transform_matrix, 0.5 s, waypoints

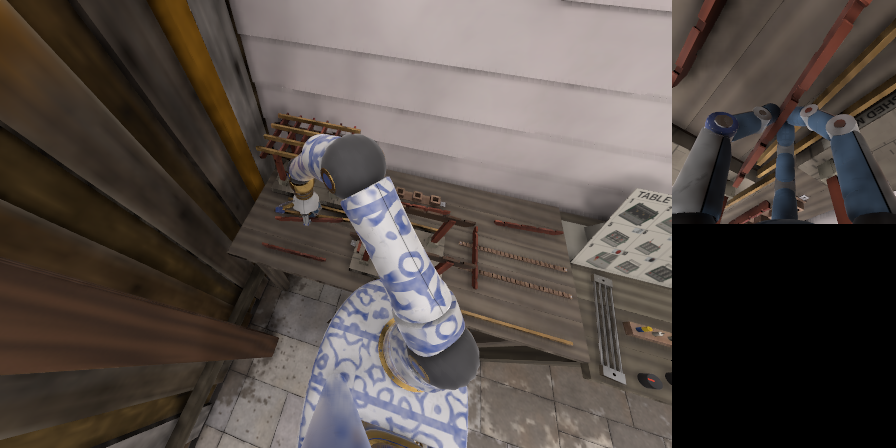R 394 395 91, 0 0 -100, 97 25 0, 6, tips 0 -13 146, 7 6 145, -8 7 145. Base. Camera 3 171 824, 47 14 -87, 29 -96 0
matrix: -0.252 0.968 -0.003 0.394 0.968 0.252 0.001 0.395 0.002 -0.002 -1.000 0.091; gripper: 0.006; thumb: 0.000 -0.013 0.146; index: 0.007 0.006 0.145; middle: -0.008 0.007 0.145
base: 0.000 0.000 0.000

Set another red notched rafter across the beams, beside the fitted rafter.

matrix: -0.735 0.678 -0.022 0.392 0.679 0.734 -0.024 0.365 0.000 -0.033 -0.999 0.252; gripper: 0.000; thumb: 0.000 -0.005 0.144; index: 0.002 0.001 0.142; middle: -0.004 0.002 0.142
